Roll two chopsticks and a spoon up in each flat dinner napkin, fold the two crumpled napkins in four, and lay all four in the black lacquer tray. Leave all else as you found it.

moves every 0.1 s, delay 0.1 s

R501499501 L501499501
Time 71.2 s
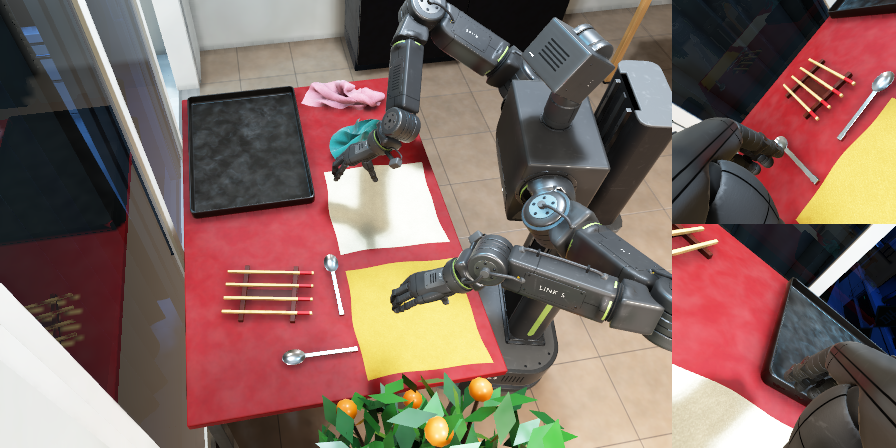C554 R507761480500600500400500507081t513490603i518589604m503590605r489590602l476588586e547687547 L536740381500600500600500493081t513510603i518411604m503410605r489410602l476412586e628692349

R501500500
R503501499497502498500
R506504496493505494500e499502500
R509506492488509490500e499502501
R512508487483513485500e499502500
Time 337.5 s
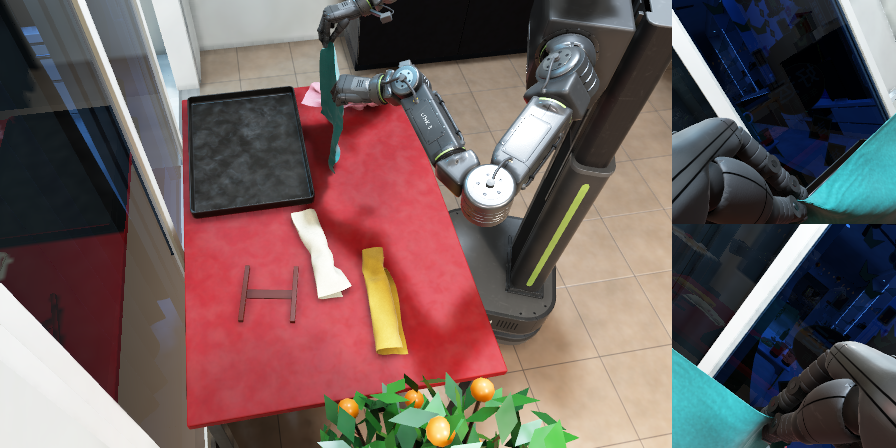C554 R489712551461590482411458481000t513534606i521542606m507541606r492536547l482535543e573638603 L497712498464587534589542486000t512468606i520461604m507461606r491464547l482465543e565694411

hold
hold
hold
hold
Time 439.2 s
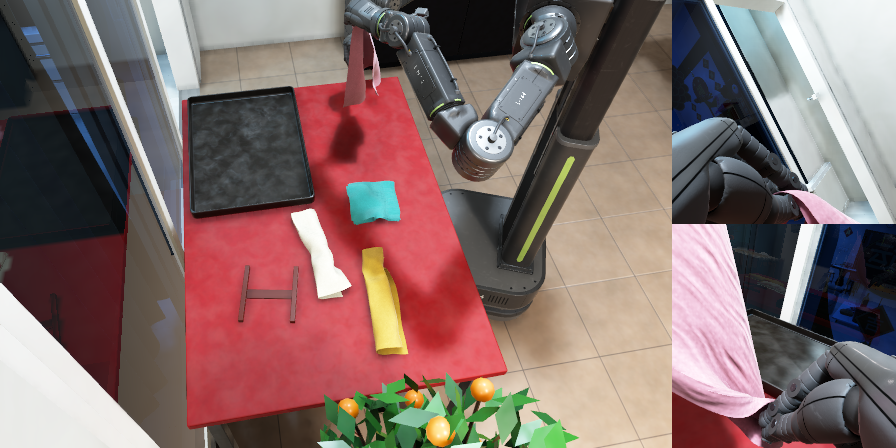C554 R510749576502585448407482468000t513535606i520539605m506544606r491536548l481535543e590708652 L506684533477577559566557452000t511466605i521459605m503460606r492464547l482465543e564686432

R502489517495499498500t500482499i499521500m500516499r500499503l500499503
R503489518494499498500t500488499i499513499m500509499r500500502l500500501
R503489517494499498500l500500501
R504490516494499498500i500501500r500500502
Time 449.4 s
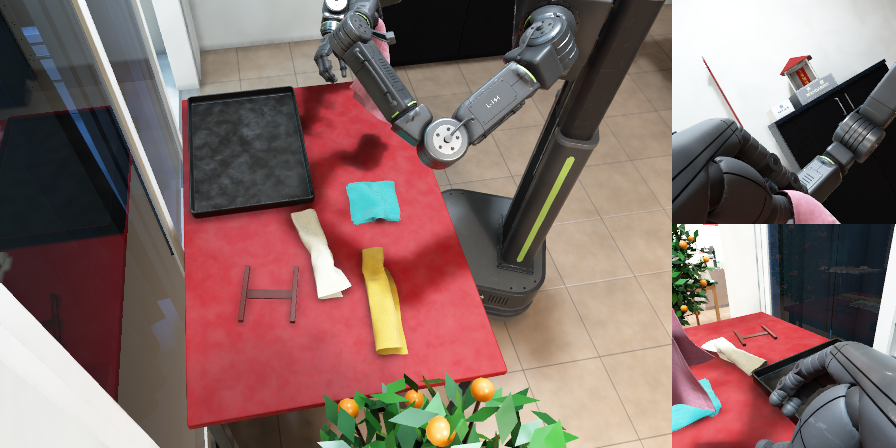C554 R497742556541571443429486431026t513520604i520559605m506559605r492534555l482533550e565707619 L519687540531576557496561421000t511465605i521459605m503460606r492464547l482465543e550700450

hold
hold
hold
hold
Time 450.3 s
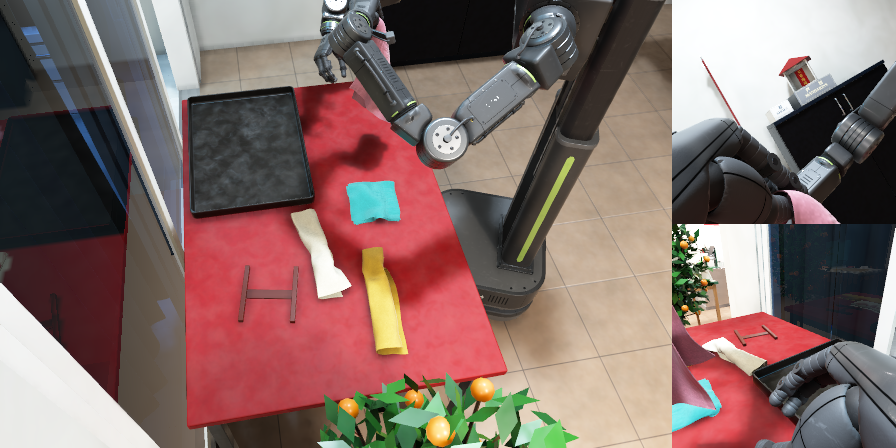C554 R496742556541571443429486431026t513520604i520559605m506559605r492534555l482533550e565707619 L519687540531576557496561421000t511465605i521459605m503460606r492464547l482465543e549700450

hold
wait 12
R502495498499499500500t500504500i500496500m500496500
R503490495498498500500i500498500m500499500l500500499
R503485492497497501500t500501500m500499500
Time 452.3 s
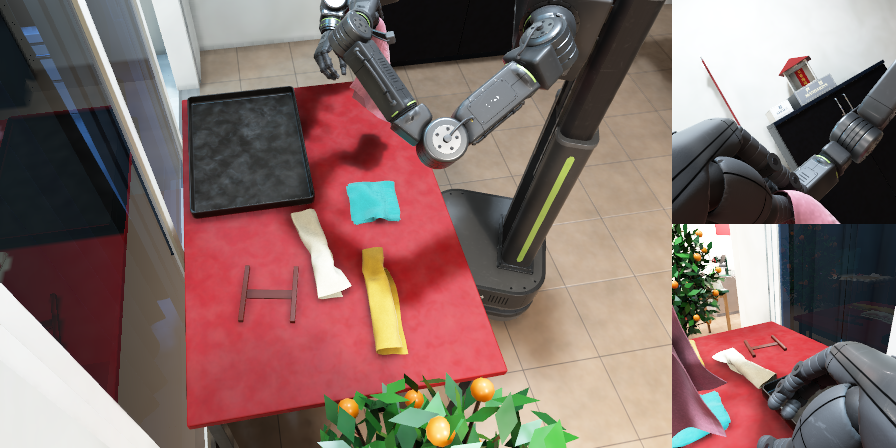C554 R497736552544569443433483428018t513525604i520555605m505556604r492534555l482533550e563705617 L519687540531576557496561421000t511465605i521459605m503460606r492464547l482465543e549700450

R505486486497495500500t501507498i500497499m500497499r500500498l501500498
R505489485496494500500t501509498i500496499m500496499
R506492484496494501500t500498501i500501501m500501501r500500501l500500501
R508496483496494501500t500499501i500500501m500500501r500500501l500500501
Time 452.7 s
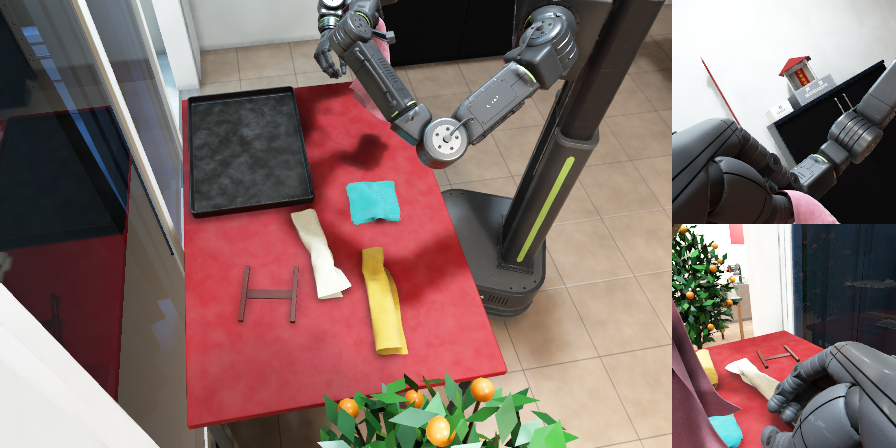C554 R498732546547567443437480425010t513530603i520552605m505553604r492534554l482533548e562704612 L519687540531576557496561421000t511465605i521459605m503460606r492464547l482465543e549700450

R511499484497494501500t499494502i500502501m500501501r500500502l500500501
R514501485497495500500l500500501
R515501487497495500500
R515502488e502504500
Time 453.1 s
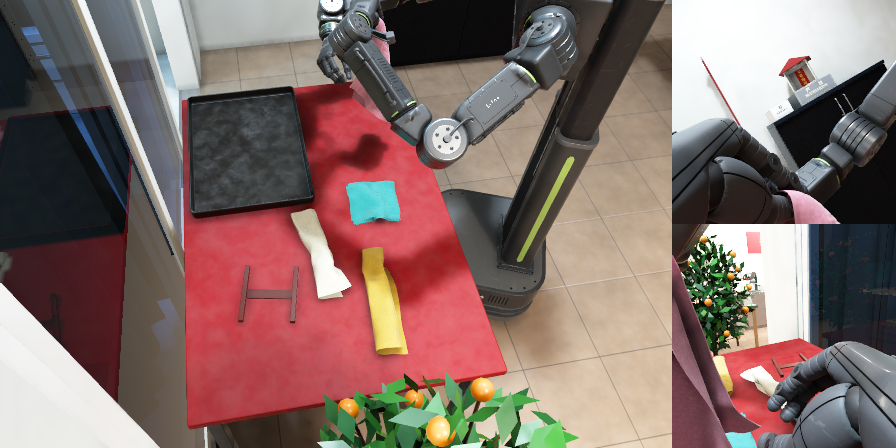C554 R502732541551565444443477422017t513525605i520554605m505554605r492534556l482533550e562705609 L519687540531576557496561421000t511465605i521459605m503460606r492464547l482465543e549700450

R514504489
R512505492
R509504494
R505502498
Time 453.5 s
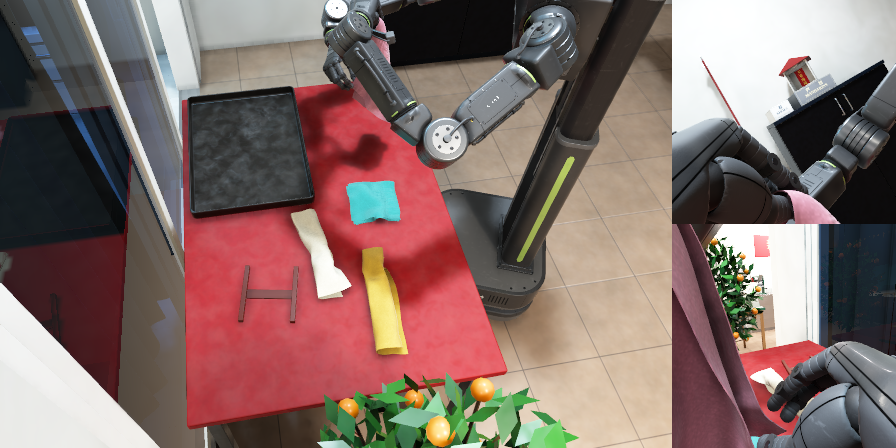C554 R506734537551565444444476421018t513524605i520554606m505554605r492534556l482533550e563707610 L519687540531576557496561421000t511465605i521459605m503460606r492464547l482465543e549700450

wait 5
R502499501
hold
hold
R503499500t500506500i500494500m500495500
R504499500
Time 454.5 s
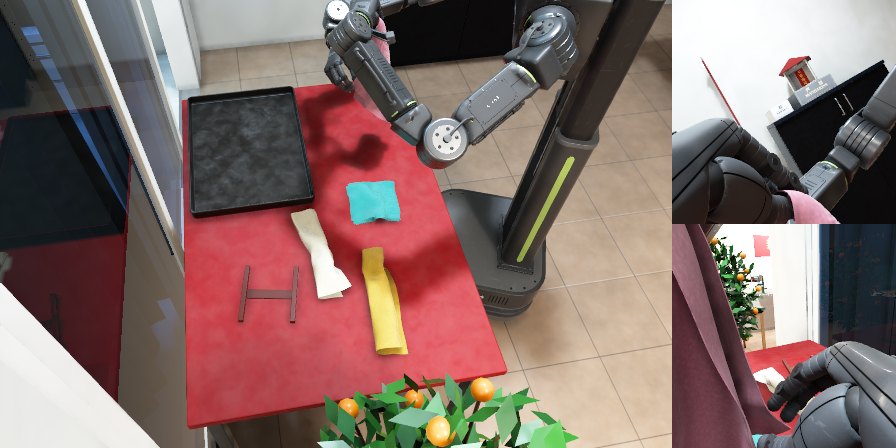C554 R506734537551565444444476421017t513524605i520554606m505554605r492534556l482533550e563707611 L519687540531576557496561421000t511465605i521459605m503460606r492464547l482465543e549700450

R505499500t500506500i500494500m500495500
R504499500t500505500i500494500m500495500
R504499500t500505500i500494500m500495500
Rt500505500i500494500m500495500
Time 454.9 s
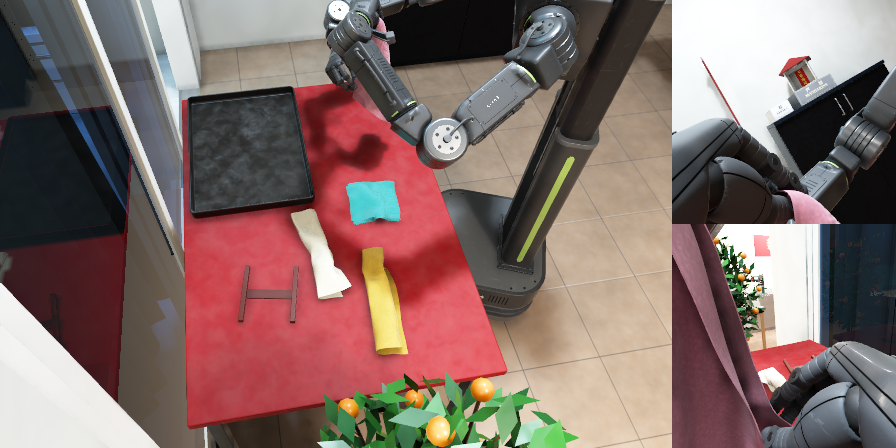C554 R507734537551565444444476421003t513532605i520546606m505547605r492534556l482533550e563708611 L519687540531576557496561421000t511465605i521459605m503460606r492464547l482465543e549700450

R503499500t500506500i500494499m500495500
Rt500507499i500494498m500494500
Rt500507499m500493499
Rt500508498i498496499m500497498
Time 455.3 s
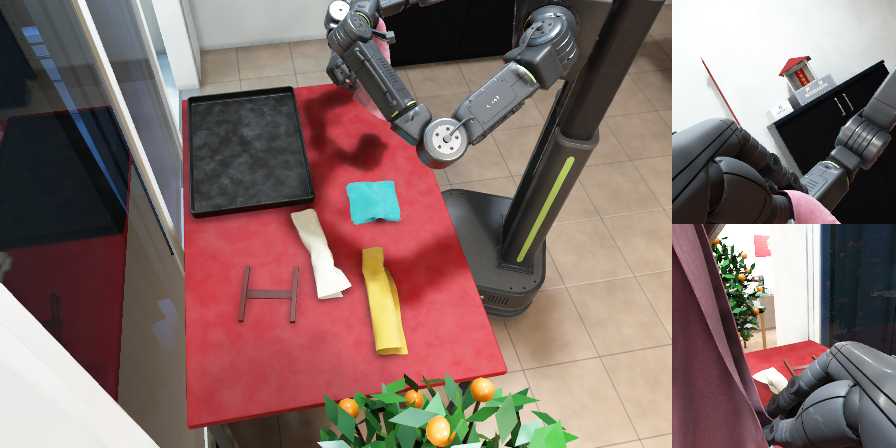C554 R507734536551565444444476421000t512532606i521542606m506543607r492534556l482533550e564708612 L519687540531576557496561421000t511465605i521459605m503460606r492464547l482465543e549700450

Rt501514496i497494498m499495497r500500498l500500499
Rt502519494i496491497m499492496l501500498
Rm499492496r500500497
Rl501500498
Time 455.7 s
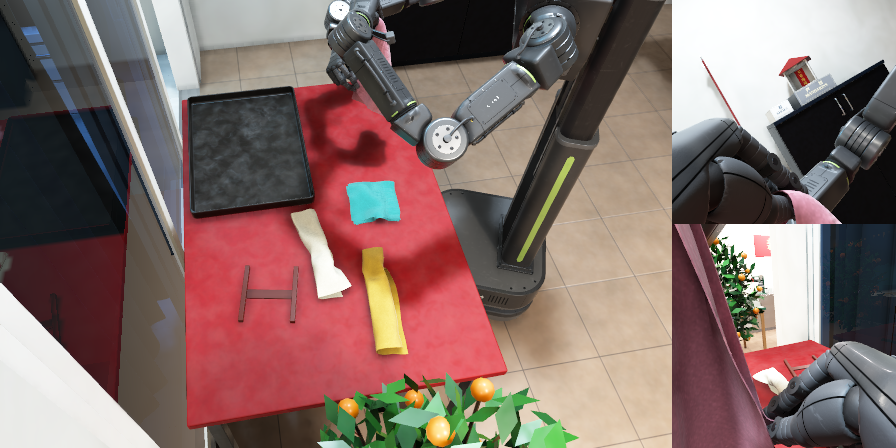C554 R507734536551565444444476421000t512535606i520542606m506542606r492534554l482533549e564708612 L519687540531576557496561421000t511465605i521459605m503460606r492464547l482465543e549700450

Rr500500498l500500498
Rr500500498l500500498
Rr500500498l500500498
Rr500500498l500500498
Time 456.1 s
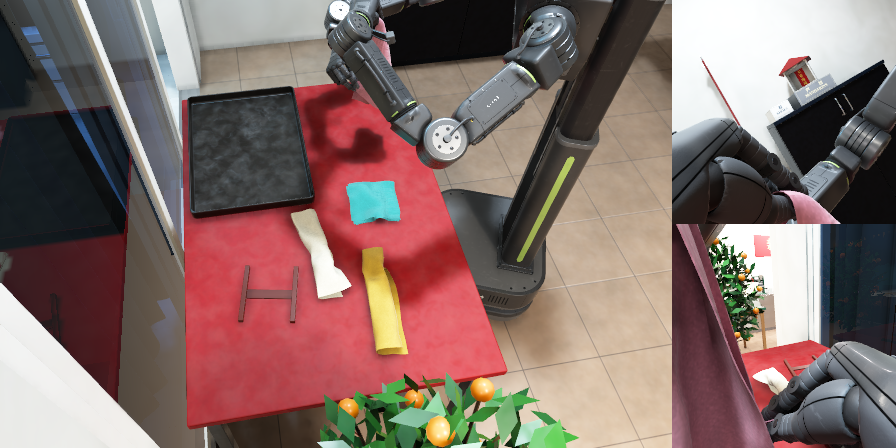C554 R507734536552565444444476421000t511536606i520543606m506542606r492534551l482533547e564708612 L519687540531576557496561421000t511465605i521459605m503460606r492464547l482465543e549700450

Rr500500498
Rr500500498l500501498
Rr500501498
hold
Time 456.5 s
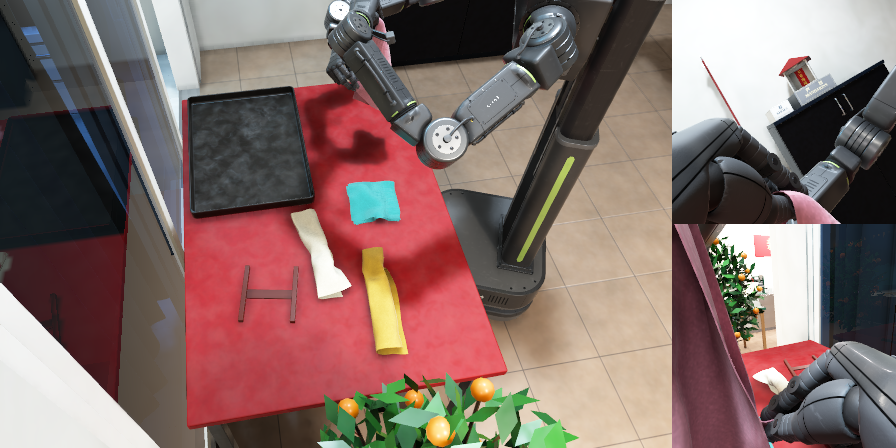C554 R507734536552565444444476421000t511536606i520543606m506542606r492534549l482533544e564708612 L519687540531576557496561421000t511465605i521459605m503460606r492464547l482465543e549700450

Rl500501499
Rr499501499
hold
hold
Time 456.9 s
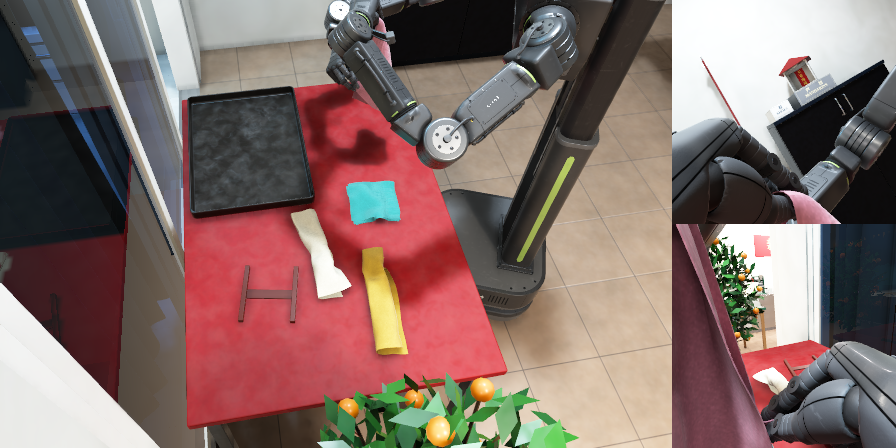C554 R507734536552565444444476421000t511536606i520543606m506542606r492535548l482535543e564708612 L519687540531576557496561421000t511465605i521459605m503460606r492464547l482465543e549700450

Rr500501499
hold
hold
hold
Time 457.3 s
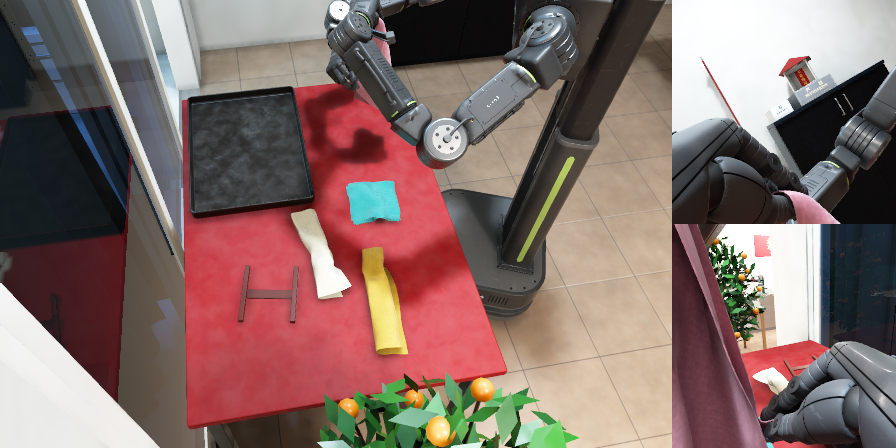C554 R507734536552565444444476421000t511536606i520543606m506542606r492536547l482535543e564708612 L519687540531576557496561421000t511465605i521459605m503460606r492464547l482465543e549700450

hold
hold
Rt502513496i498493497m499496497r500500501
Rt501502499i500502500m499504499l500500502
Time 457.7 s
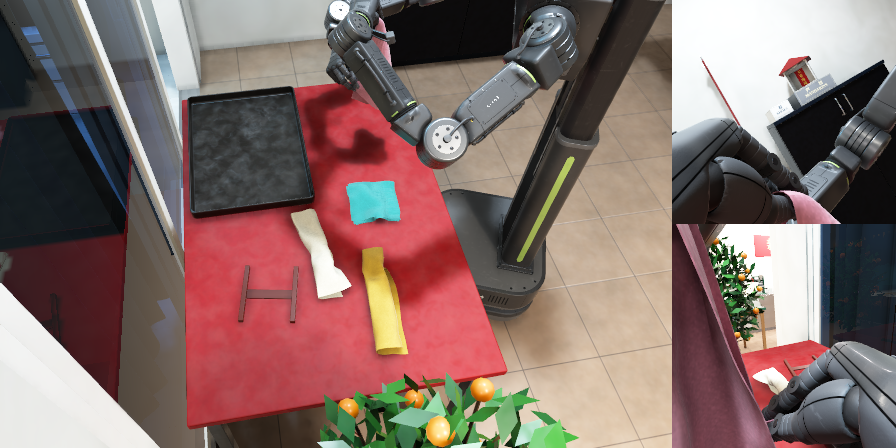C554 R507734536552565444444476421000t511536606i520543606m506542606r492536547l482535543e564708612 L519687540531576557496561421000t511465605i521459605m503460606r492464547l482465543e549700450

Rt501491499i500508499m499511499r500499505l501498506
Rt501487499i500513500m499512499r500498507l500499504
Rt501486498i499512499m500510499
Rt500493499i499507500m500505500r500499504l500500501
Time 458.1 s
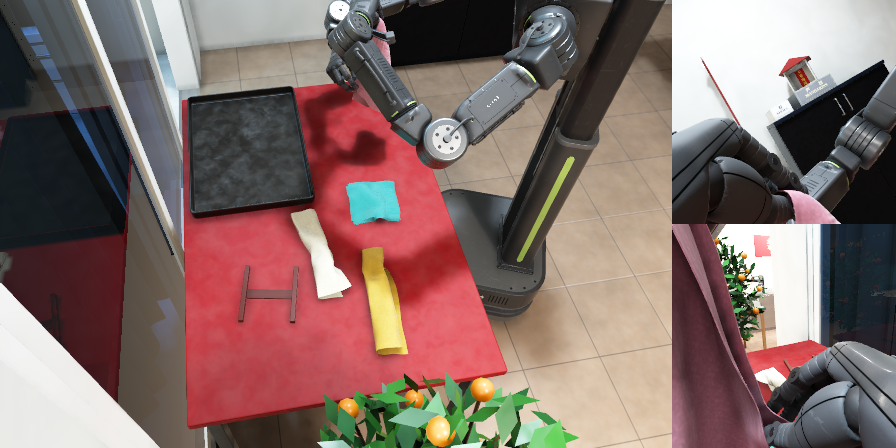C554 R507734536551565444444476421013t513527605i521552605m505553605r492534553l482533547e564708612 L519687540531576557496561421000t511465605i521459605m503460606r492464547l482465543e549700450

Ri499501500m500501500
Rl500500501
Ri500499500l500500501
Rt500500501l500500501
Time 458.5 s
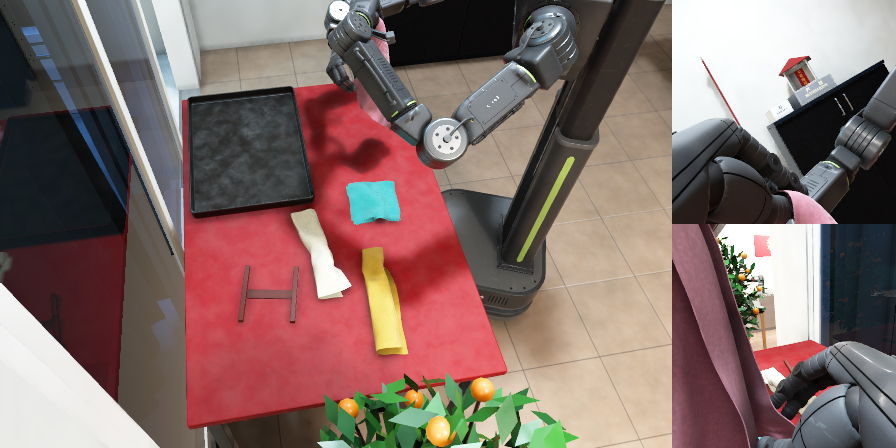C554 R507734536551565444444476421021t512523604i520556605m505556605r492533556l482533548e564708612 L519687540531576557496561421000t511465605i521459605m503460606r492464547l482465543e549700450

hold
hold
Rl501500501
hold
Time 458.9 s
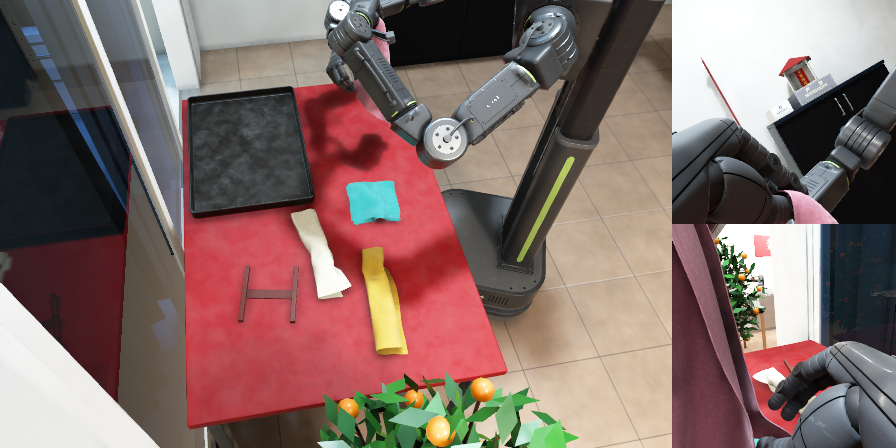C554 R507734536551565444444476421020t512523605i520555605m505556605r492533556l482533549e564708612 L519687540531576557496561421000t511465605i521459605m503460606r492464547l482465543e549700450

hold
hold
hold
hold
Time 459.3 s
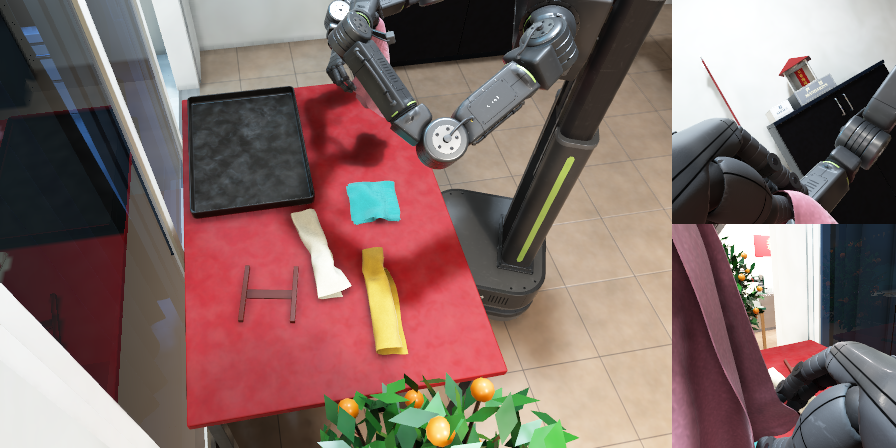C554 R507734536551565444444476421020t512523605i520555605m505556605r492533556l482533550e564708612 L519687540531576557496561421000t511465605i521459605m503460606r492464547l482465543e549700450

hold
hold
R498497503t500498499i500502500m500502500
R494495505
